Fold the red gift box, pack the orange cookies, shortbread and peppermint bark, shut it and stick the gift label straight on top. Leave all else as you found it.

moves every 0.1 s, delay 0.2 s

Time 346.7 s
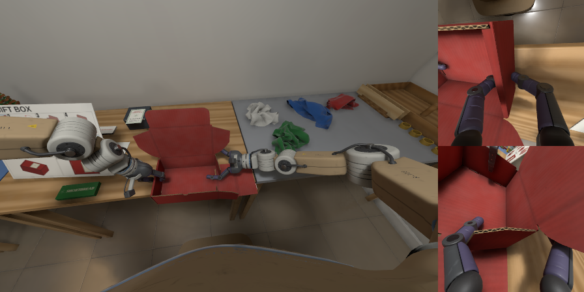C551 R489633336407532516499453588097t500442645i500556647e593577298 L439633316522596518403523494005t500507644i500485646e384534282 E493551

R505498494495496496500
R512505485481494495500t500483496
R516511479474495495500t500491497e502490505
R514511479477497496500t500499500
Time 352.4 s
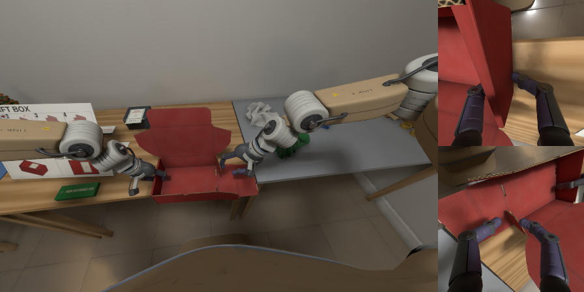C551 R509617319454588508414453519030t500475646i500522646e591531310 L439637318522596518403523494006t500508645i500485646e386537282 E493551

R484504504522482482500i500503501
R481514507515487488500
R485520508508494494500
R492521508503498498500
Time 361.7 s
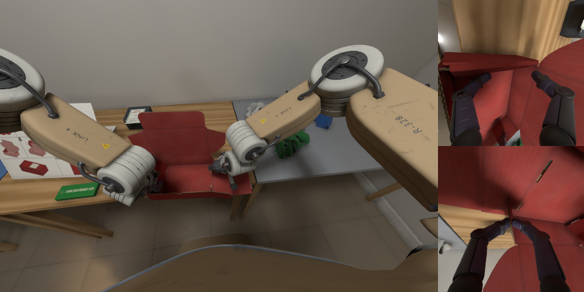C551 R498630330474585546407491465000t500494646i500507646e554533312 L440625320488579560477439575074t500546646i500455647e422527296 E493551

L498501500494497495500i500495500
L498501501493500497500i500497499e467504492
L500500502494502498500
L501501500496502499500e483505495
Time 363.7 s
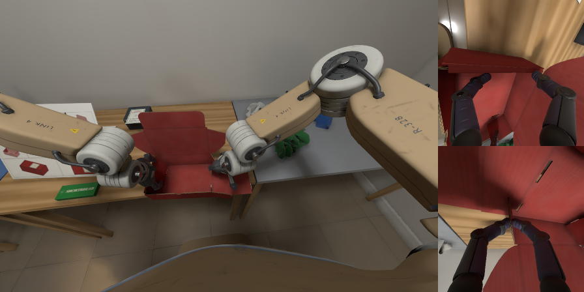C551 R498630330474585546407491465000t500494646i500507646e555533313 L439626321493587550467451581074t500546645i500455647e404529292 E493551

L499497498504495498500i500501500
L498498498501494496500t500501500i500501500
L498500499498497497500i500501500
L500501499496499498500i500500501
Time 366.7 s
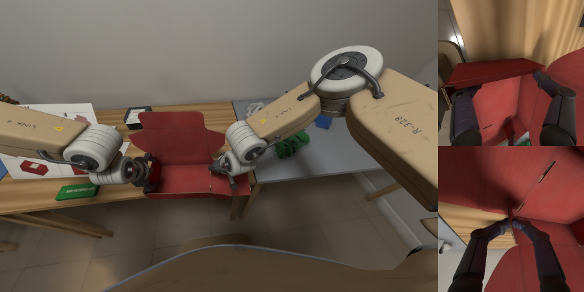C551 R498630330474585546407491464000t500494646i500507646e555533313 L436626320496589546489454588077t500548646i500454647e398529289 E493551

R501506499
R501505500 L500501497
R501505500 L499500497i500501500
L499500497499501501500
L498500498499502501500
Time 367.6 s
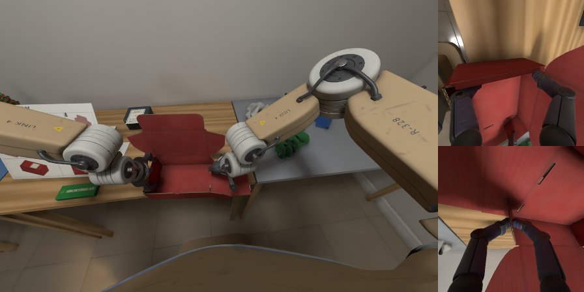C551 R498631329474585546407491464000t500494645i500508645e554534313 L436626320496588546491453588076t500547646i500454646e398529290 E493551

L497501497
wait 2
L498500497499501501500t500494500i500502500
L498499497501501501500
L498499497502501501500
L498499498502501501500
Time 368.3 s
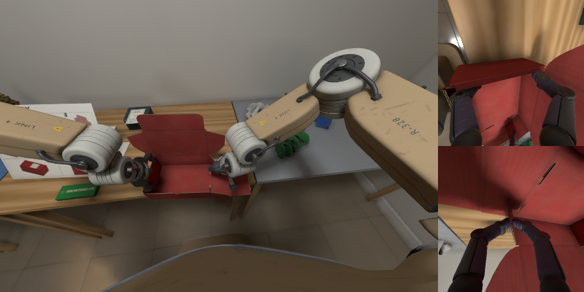C551 R498631329474585546407491464000t500494645i500508645e554534313 L436626320496588547492453588076t500546646i500453646e397529290 E493551

L498499498t500497500
Lt500499500
hold
R500499499500500500500 L500499499500500500500t500501500i500500501
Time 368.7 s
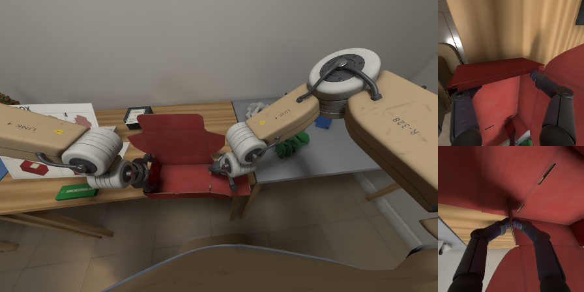C551 R498631329474585546407491464000t500494645i500508645e554534313 L436626320496587549492450586072t500543646i500455647e398529290 E493551

hold
Lt500502500i500499500
Lt500502500
Lt500502500i500498500
Lt500502500
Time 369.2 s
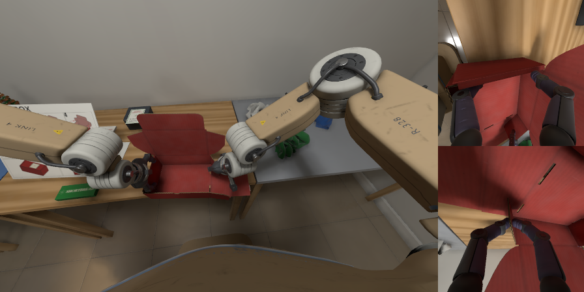C551 R498630329474585546407491464000t500494645i500507645e555534312 L436626320496587549491450586072t500545646i500455647e398529289 E493551

L499499498500501501500i500497500
L498499497499502502500e497504500
L498499497i500497499e496505500
hold
Li500496499
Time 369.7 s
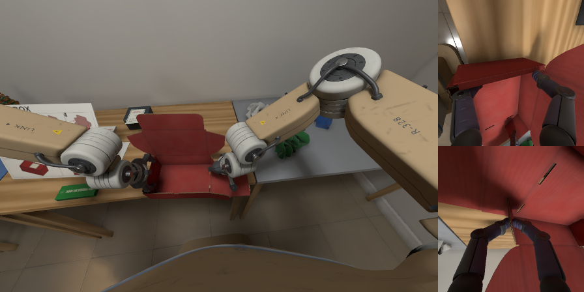C551 R498630329474585546407491464000t500494645i500507646e555534312 L436626320496587549493451587075t500547646i500455647e397530289 E493551

hold
hold
R501502500 L500498499501501501500
R502505500 L500497499501500502500
R502505500 L500498499501498505500i500497500
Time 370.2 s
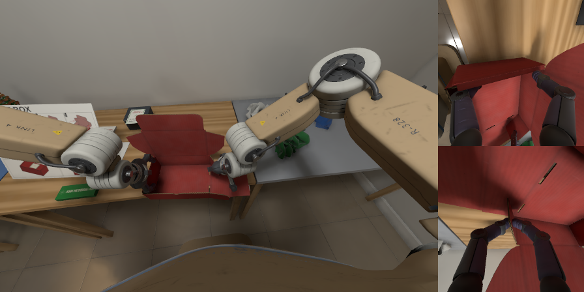C551 R498631329474585546407491464000t500494645i500507646e555534312 L436626320495587549493451587076t500547646i500454646e397531289 E493551

R502505500 L501499500500496508500
L502500500499495511500
L502499500499495511500
L501498500500496508500
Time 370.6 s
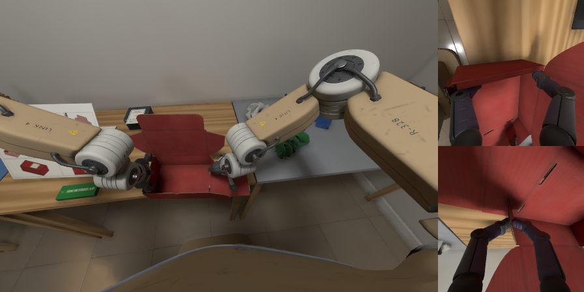C551 R497631329473585546407490464000t500494645i500508645e555535313 L436626320487586549493450586076t500547646i500453646e403530292 E493551

L499498501500498504500
L498499501
L498499501
L498499501
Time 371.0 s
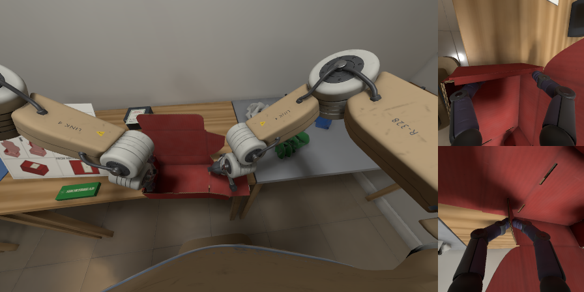C551 R497631329473585546407490464000t500494645i500508645e554535313 L435626321477585548494450586078t500547646i500452646e414530295 E493551

Li500500501
Lt500501500
Li500501501
hold
L500500499499501500500i500501500
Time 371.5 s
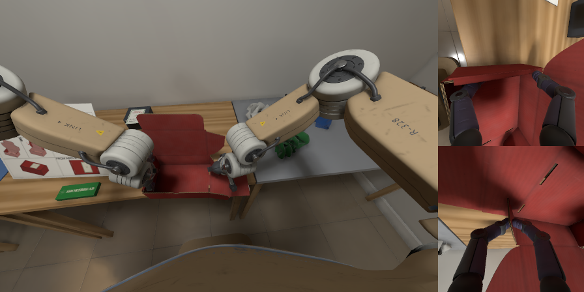C551 R497631329473585546407490464000t500494645i500508645e555535313 L435626321477585548494450586078t500547646i500452647e414530295 E493551

L500502499
R501503500 L499504500t500499500
R501501500 L499504500500501501500
R502500501 L500503499
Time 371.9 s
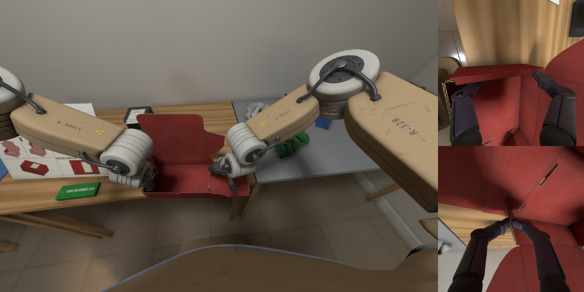C551 R497631329473585546407490464000t500494645i500508645e555535313 L435627321478585547494451587078t500548646i500453647e414530295 E493551

R502499501 L499504499499501500500i500501500
R501498501 L499504499t500498500
L499504499t500497500
R500499500 Lt500496501
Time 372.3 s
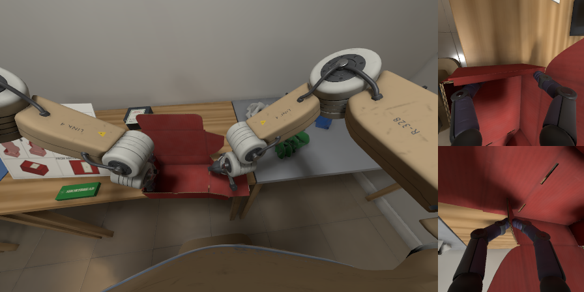C551 R498631329474585546407490464000t500494645i500508646e555534313 L435628321478585547495450587079t500549646i500454647e414531295 E493551

L499503499498500500500t500495501
Lt500494501
Lt500493501i500499500
hold
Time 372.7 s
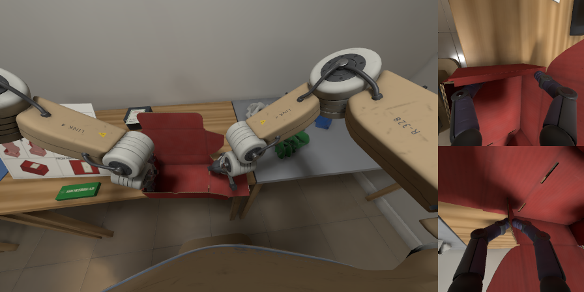C551 R497630330474585546407491464000t500494645i500508646e555534313 L435628321477585548496450587079t500550646i500454647e414532296 E493551

Lt500492500
Li500500499
R501499501498500500500 Lt500492500
R501498502496500500500 Lt500492501
R501497502496501500500 Lt500491501
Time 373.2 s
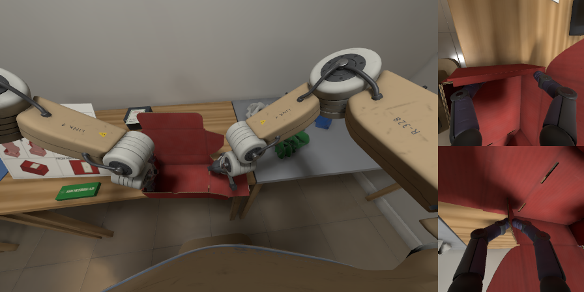C551 R497630330474585546407491464000t500494645i500508646e555534313 L435628322477585548496450586079t500549646i500453646e414532295 E493551

hold
Lt500491501i500500501
Lt500490501
R500500499 Lt500492501i500499501
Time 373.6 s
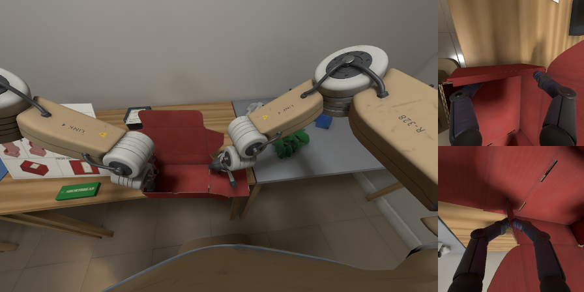C551 R498630330474587542407489465000t500494645i500508646e556534313 L435628322477585548496450586079t500549646i500453646e414532295 E493551

R500503498503500500500 L499502498i500499500
R500505496506500500500 L499500498499500500500i500498500
R500505496 L499498498501499499500t500493500
L499495497502499499500
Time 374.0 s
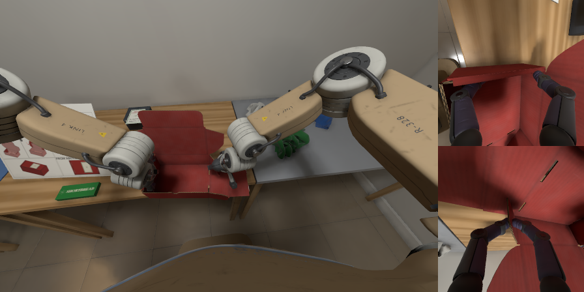C551 R497630330474586544407490464000t500494645i500508645e556534313 L435628322477585548496450586079t500548647i500452647e414532295 E493551

R501503500 L498495497502498499500
L498496498501497499500t500498500
Lt500499500
Lt500501500i500501500
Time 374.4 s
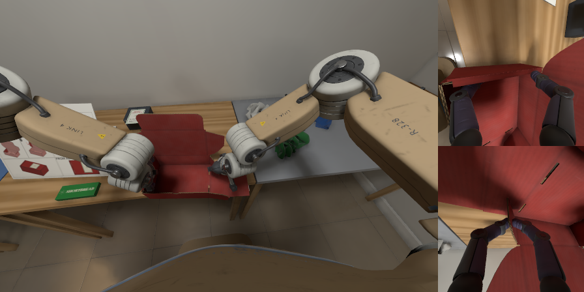C551 R498631329473584547407491464000t500494645i500508645e555535313 L435626321478583551493447584077t500544647i500450647e414531295 E493551

hold
Lt500502500
L499499499500500500500t500503500i500501500
L499500499500499499500i500501500
L498501498499498498500t500503499
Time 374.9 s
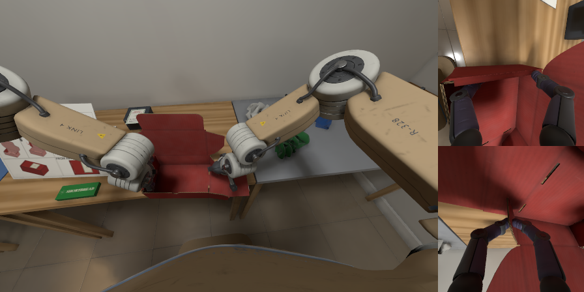C551 R498631329473584547407491464000t500494645i500508645e555535313 L434626321477583550492447584078t500546646i500451647e414531295 E493551

R501500501497501500500 L499503499
R501498502495500499500 L499505499497499499500
R501497502496500500500 L500506499496500500500
L500506499496501500500
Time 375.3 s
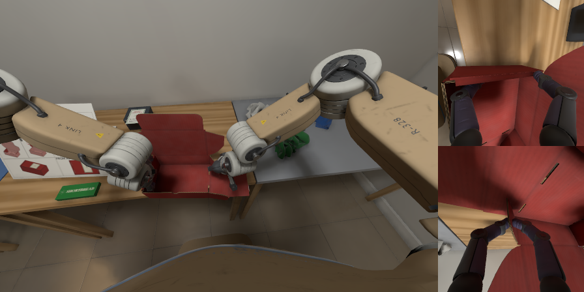C551 R498631330474586544407490465000t500494645i500508646e555535313 L434627321478584549489448584080t500549646i500453647e413531295 E493551

L500507499496501500500t500498501i500498500
L500508499
Lt500494502i500497500
L500507499t500492502
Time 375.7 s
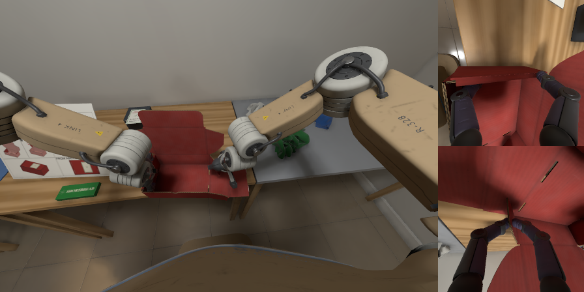C551 R498630330473587542407489464000t500494645i500508646e557534313 L434628322478586546489451586084t500554645i500453647e412532295 E493551

L500506499496500499500t500490502i500497500
L500506499t500489502i500497500
Lt500488502
L500506499496501500500t500491502i500499500
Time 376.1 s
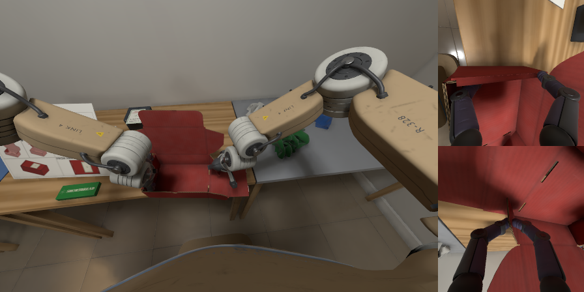C551 R498630330473587542407489464000t500494645i500508646e557534314 L434629322478586547488450586086t500555645i500452647e412533295 E493551

Lt500490501i500507500
L500507499495501500500i500510500
L501508499495502500500
L501508498495503501500
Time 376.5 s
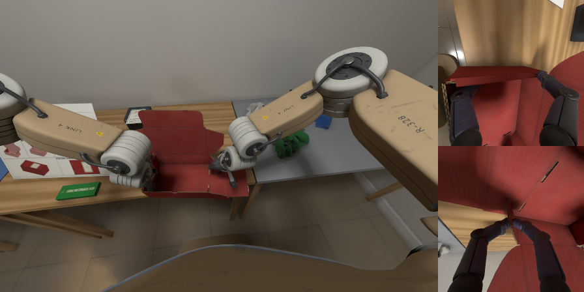C551 R498630331473587542407489464000t500494645i500508646e557534314 L434629322478585547489450586086t500555645i500452647e411533295 E493551

L501509498495503501500
hold
Lt500488502i500503500
Lt500489502i500501500
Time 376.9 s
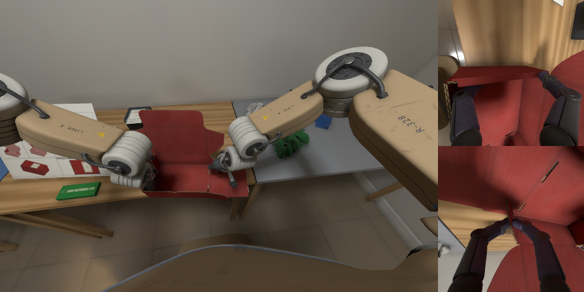C551 R498630331473587542407489464000t500494645i500508646e557534314 L434629322478585547491450586084t500558644i500457647e412533296 E493551

Lt500490502i500499500
Lt500491502i500498500
hold
Lt500492501i500497500
L501507499494502501500
L501508499494503501500
L502508499495504501500t500492502i500496500
R500500500 L502508498495504501500
hold
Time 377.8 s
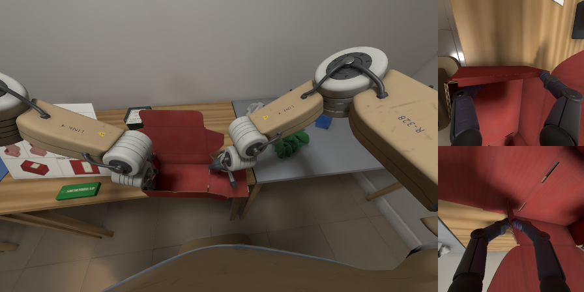C551 R498630331473587542407489464000t500494645i500508646e557534314 L434629322478586547492451587086t500559644i500456646e412533296 E493551

L501507497495503501500
hold
Lt500488502
hold
